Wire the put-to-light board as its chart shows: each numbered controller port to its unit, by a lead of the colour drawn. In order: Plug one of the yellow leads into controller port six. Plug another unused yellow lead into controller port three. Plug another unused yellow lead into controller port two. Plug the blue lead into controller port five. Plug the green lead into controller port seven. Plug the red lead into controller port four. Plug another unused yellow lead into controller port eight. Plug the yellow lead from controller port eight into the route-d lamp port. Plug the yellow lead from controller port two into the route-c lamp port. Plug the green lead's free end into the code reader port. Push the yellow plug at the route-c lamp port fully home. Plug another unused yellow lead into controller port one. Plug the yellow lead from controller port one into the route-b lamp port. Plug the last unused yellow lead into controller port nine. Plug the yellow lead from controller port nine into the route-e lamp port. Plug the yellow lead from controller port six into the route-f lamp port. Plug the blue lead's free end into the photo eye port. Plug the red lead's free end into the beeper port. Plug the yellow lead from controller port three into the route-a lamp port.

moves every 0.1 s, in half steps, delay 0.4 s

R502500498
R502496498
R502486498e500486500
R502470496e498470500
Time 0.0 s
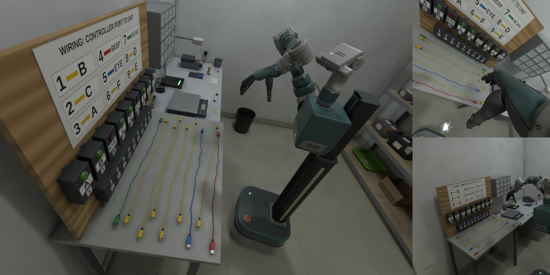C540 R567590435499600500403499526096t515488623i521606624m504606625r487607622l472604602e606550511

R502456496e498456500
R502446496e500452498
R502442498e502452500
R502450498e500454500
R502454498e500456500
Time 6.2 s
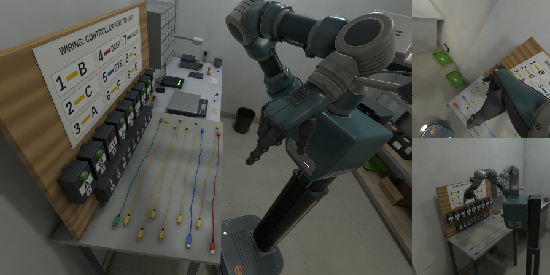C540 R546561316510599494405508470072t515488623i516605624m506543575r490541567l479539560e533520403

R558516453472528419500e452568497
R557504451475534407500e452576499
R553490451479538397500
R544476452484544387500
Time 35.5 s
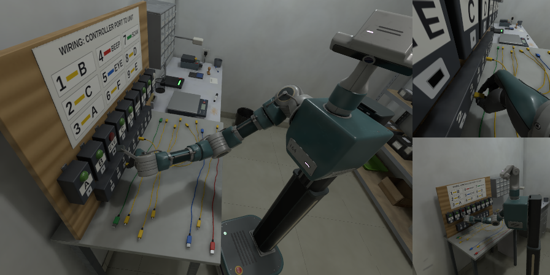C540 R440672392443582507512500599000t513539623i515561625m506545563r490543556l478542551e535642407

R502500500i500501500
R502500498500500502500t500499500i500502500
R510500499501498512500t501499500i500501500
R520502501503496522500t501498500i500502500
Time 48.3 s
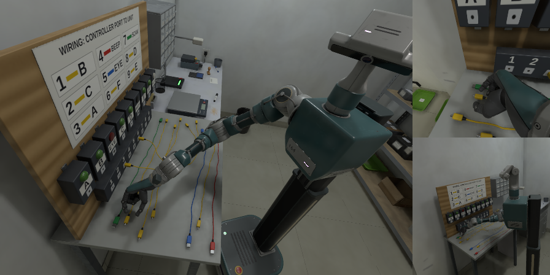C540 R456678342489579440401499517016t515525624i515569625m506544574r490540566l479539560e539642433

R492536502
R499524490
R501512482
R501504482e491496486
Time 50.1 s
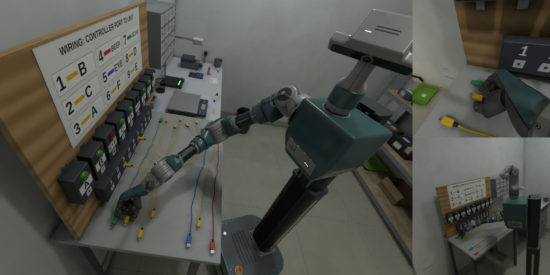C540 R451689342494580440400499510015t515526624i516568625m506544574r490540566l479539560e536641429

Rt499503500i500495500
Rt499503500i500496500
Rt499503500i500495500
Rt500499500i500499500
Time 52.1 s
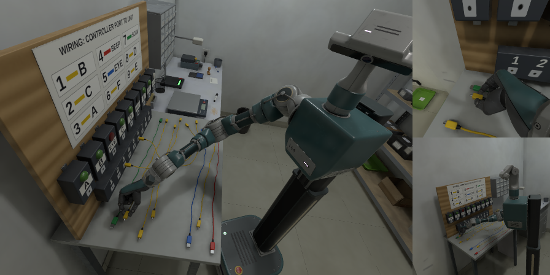C540 R451680343489580441401499517002t515534624i516557625m506544566r491541558l479540553e537641431

R511482527504538506500r500502499e515516483
R511482527504538506500e515516479
R511482527502538508500e513514477
R511484527500538508500e511514475
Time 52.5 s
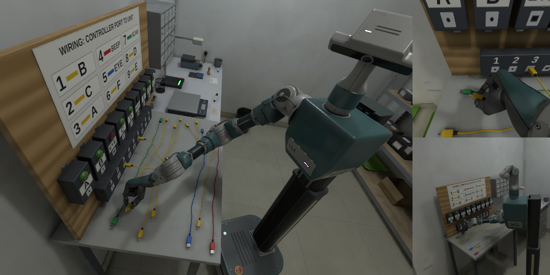C540 R453677350473580447409498542003t515534624i516557625m506545563r490541556l478541551e542646430

R511482527500538506500e509512472
R509482528500540502500e504508470
R507484528500540502500
R503484526498538500500
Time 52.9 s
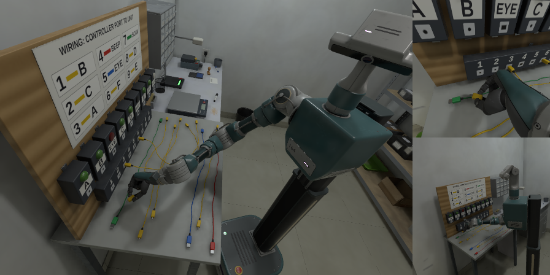C540 R454673357455579459426492567003t515534624i516557625m506545563r490543556l478541551e546650425

R501484526498538500500
R499484526496538498500
R499486526496538496500
R497484526496538494500
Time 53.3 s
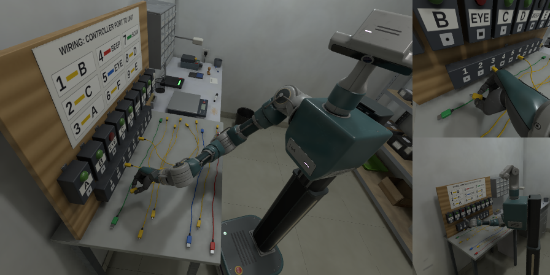C540 R455670364443578473448492585003t515534624i516557625m506545563r490543556l478541551e547651419

R497488524496538494500e478486463
R497494522496538496500
R495504522498538496500
R493512520498538494500
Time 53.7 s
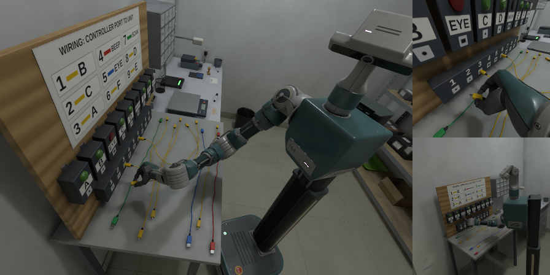C540 R455667370440578486472495596003t515534624i516557625m506545563r490543556l478541551e545650412

R485518515498530494500
R471522512498520496500
R464518508500510498500
R468512504500504500500
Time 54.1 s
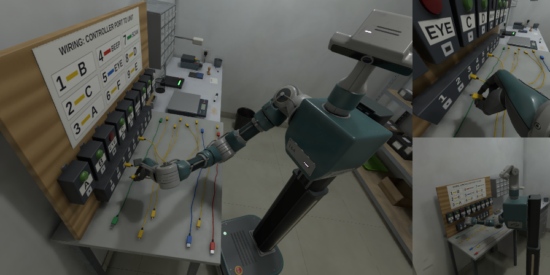C540 R453667375441580500498499600003t515534624i516557625m506545563r490543556l478541551e541647404

R480506501
R490502499
R496502500
R498500498
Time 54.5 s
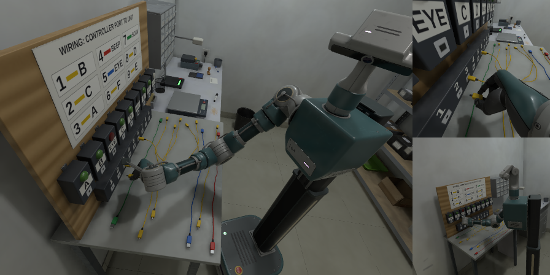C540 R447671378443582507511500599003t515534624i516557625m506545563r490543556l478541551e537643399

hold
R500498500
hold
R502498500
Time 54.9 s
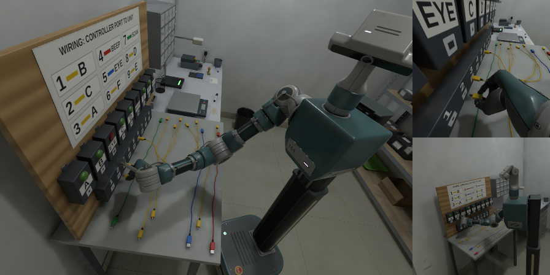C540 R445672378443582506511500599003t515534624i516557625m506545563r490543556l478541551e536642398

hold
hold
R496500500
R490500503500502502500
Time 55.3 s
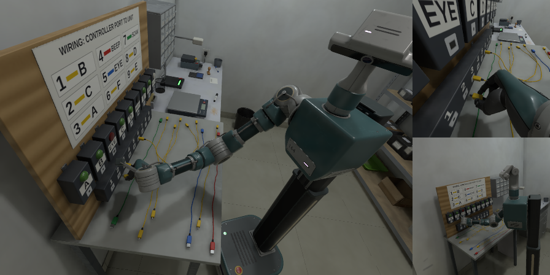C540 R444672378443582506511500599003t515534624i516557625m506545563r490543556l478541551e536642398

R486498503
R488498501
R490498499
R494500498
R496498500
R496498500
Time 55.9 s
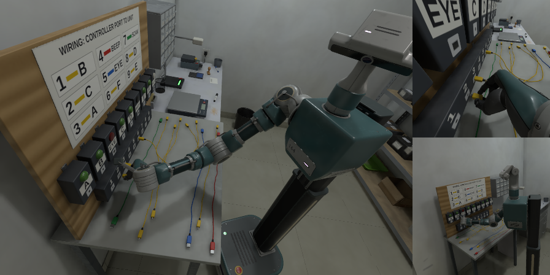C540 R442672378442581507512500599003t515534624i516557625m506545563r490543556l478541551e535640397

hold
R498500498
R498500498
Rt504514496
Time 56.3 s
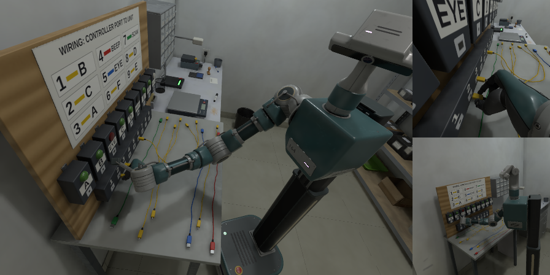C540 R441672378443582507512500599002t514534624i516557625m506545563r490543556l478541551e534640396

hold
hold
R496498498t505519493i504481493
R494498498t505522491i504479491
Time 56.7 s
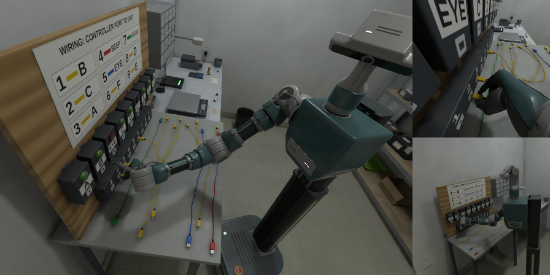C540 R441672378443582507512500599002t514534624i516558625m506545563r490543556l478541551e534639396

R494500498i503478490
R492500496i501476489
Rt505520492
Rt506520492
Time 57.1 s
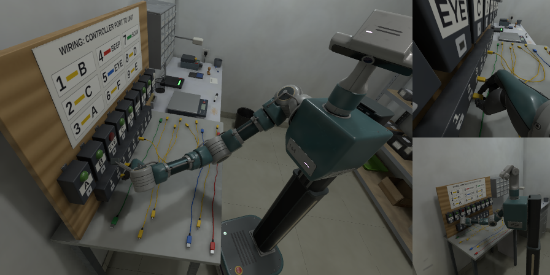C540 R441672378443582507512500599002t514535624i517558625m506545563r490543556l478541551e534639396

hold
Ri504477490
hold
hold
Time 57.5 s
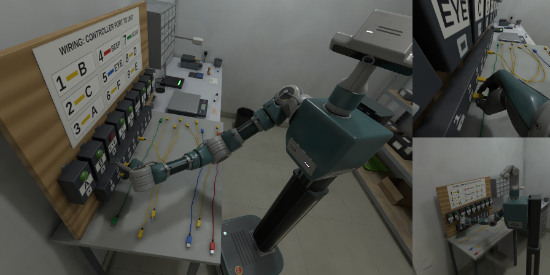C540 R440672378443582507512500599001t513536623i517558625m506545563r490543556l478541551e533638395

R494498498t507524490i505473488
R492498496t508527488i506471486
R490498497t508528487i506470485
R490500497
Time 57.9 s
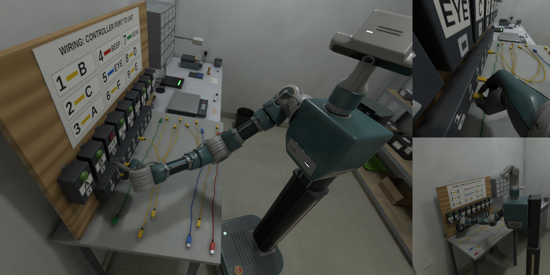C540 R440672378443582507512500599001t514536623i516558625m506545563r490543556l478541551e533638395

R490500497
hold
hold
hold
